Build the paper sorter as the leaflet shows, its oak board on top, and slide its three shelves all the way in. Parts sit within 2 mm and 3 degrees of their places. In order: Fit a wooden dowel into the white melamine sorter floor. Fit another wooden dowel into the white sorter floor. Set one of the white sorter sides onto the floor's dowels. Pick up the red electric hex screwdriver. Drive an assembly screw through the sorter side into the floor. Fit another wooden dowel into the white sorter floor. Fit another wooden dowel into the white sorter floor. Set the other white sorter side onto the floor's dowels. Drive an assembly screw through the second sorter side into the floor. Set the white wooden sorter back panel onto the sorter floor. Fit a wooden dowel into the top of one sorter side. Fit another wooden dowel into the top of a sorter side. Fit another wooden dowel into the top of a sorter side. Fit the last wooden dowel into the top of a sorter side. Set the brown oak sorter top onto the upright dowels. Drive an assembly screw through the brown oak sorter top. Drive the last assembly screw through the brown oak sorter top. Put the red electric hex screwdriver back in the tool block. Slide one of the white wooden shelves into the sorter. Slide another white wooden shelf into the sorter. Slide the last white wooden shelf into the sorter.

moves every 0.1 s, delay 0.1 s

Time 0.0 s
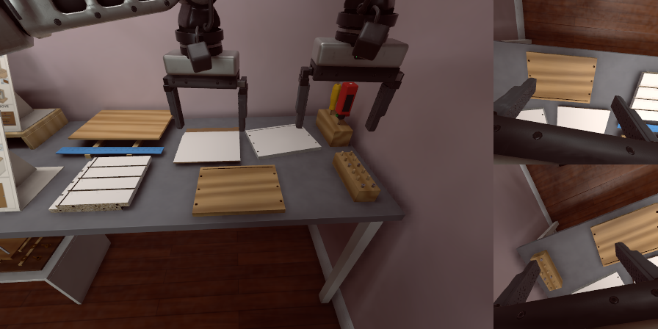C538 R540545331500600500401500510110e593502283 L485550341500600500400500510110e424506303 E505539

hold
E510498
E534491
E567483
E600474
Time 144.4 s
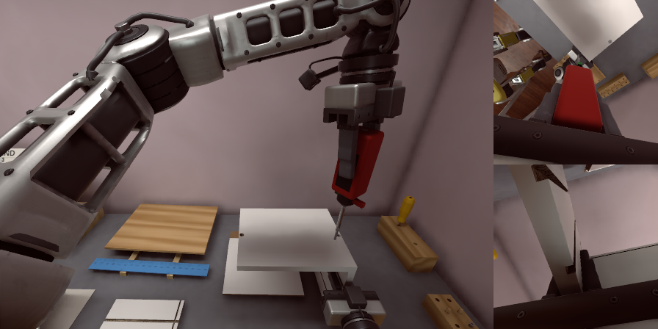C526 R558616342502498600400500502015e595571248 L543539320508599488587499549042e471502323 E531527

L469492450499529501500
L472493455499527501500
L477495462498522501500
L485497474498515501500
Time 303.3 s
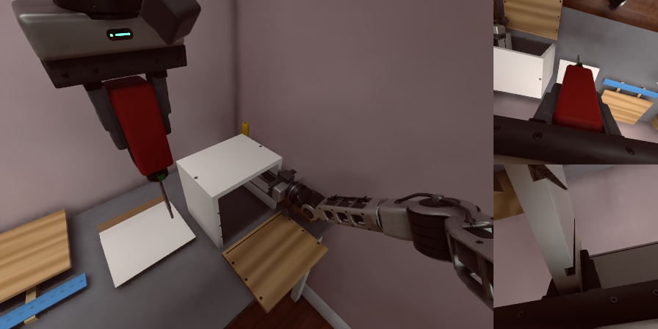C537 R516612391436497577423499436015e579570299 L470532307490599513423500437042e410491273 E490538

R500499501
R500496501
R500490501
R500483500
R500480500495500506500
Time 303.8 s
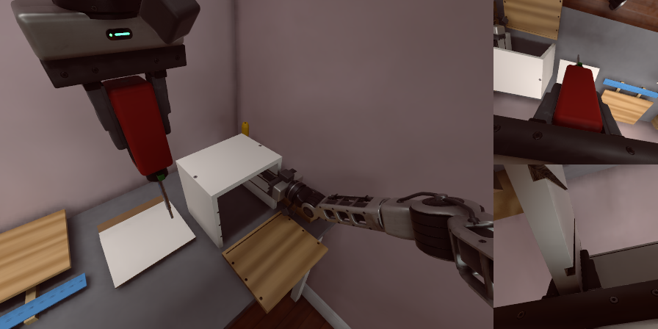C537 R516611391437499577423499437015e581569299 L470532307490599513423500437042e410491273 E490538

R499481500495499511500
R498486500493500515500
R498491499490500517500
R499493499488500519500
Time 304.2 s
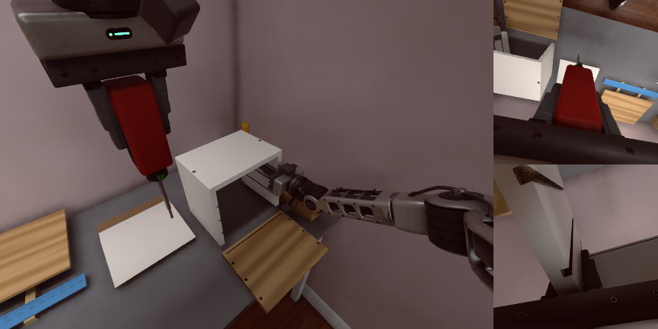C537 R516607391436501577423491437016e584566299 L470532307490599513423500437042e410491273 E490538

R499494498487500520500
R497495497486501520500
R494496494486500520500
R491496492487500519500
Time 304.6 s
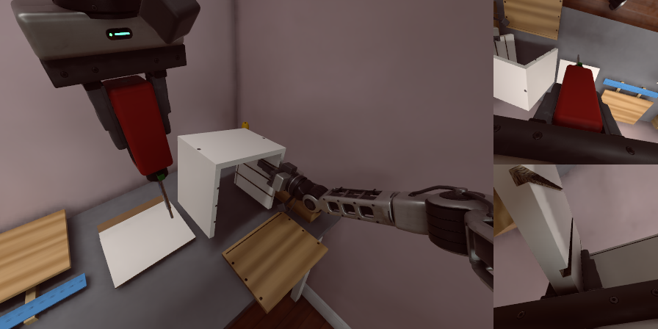C537 R515606391437501577428464441017e585566299 L470532307490599513422500437042e410491273 E490538

R490495490488500519500e500499500
R490496490487500519500
R489496489487499519500
R488496489488499518500
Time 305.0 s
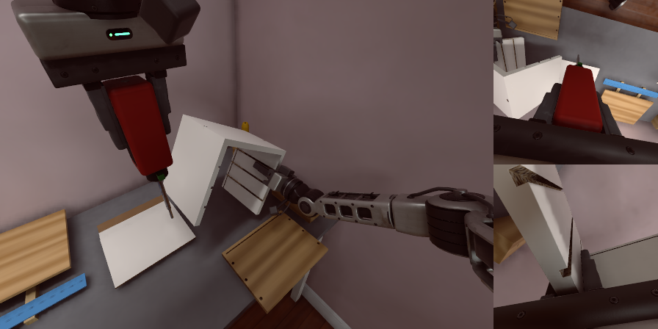C537 R511606387437501577439439450017e585566298 L470532307490599513422500437042e410491273 E490538

R487496488488500518500
R487497487488500518500
R487497488488500518500
R486497487488499518500
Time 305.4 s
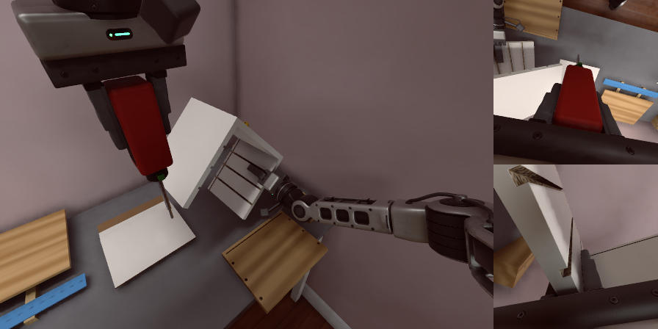C537 R506607383437501577454419464017e585568297 L470532307490599513422500437042e410491273 E490538

R485497487488500518500
R484497486488500518500
R484497485489500518500
R485497486489500517500
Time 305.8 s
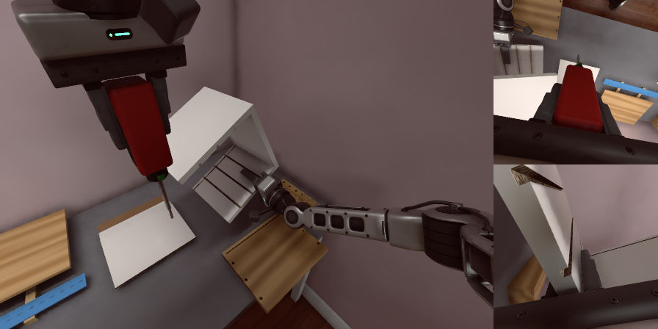C537 R499607378436501577474405480016e584572296 L470532307490599513422500437042e410491273 E490538

R485498486489500517500
R484498485489499516500
R484498486490499516500
R485498486491500515500e493506498
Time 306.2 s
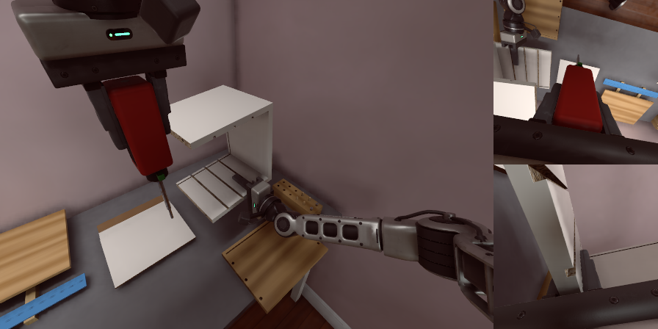C537 R493608372436501577497400499015e582575294 L470532307490599513423500437042e410491273 E490538

R484500485491500514500
R484499486491500513500
R485500487492500513500
R486499487492499513500
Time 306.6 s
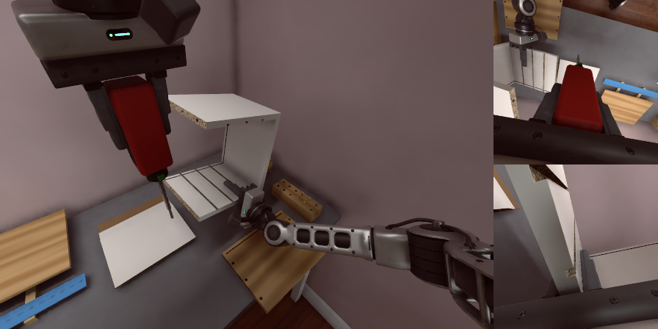C537 R486610367437501577519403517015e578579292 L470532307490599513423500437042e410491273 E490538

R486500486492499513500
R486501487492500513500
R486501488493500513500
R487501488492500512500
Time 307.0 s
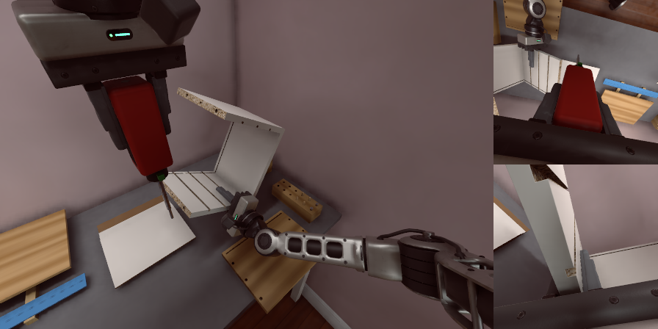C537 R480611361437500577539414533015e575583290 L470533307490599513422500437042e410491273 E490538

R488501489492500511500
R489502489493499511500
R489501490494499512500
R490501491493500512500e492505497
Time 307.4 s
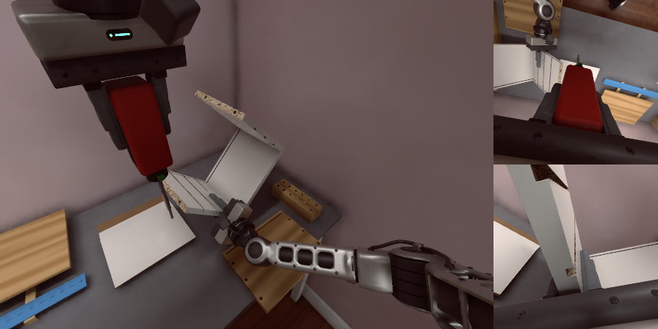C537 R474614357436501577555431547015e571587287 L470533307490599513422500437042e410491273 E490538

R491502492493500511500e493505497
R493503493493500511500e494505496
R495502495493500511500e495504496
R497502497494500511500e495503496
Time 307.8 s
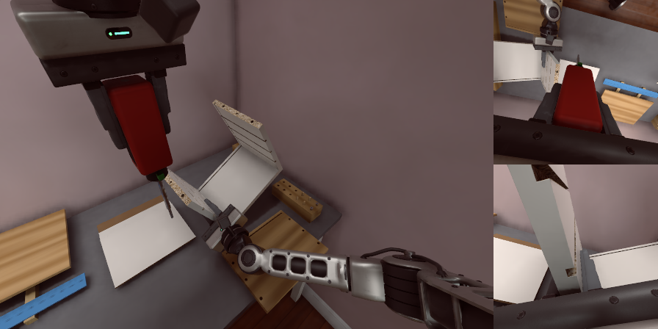C537 R471616354437501577568454557015e568589285 L470532307490599513423500437042e410491273 E490538

R499503498494500511500
R500503499493500511500
R500502499493500511500
R500503499495500509500
